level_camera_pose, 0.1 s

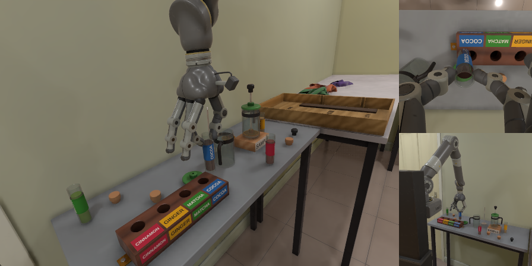R -3 199 485, 0 100 0, -74 0 -68, 24, tips 0 -26 175, 30 95 176, 0 21 178, -30 95 176. Base. Camera 382, -4 36 93, 99 10 0
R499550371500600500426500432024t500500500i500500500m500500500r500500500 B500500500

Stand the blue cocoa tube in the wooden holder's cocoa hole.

R494552371500600499423500436010t500511496m500483494
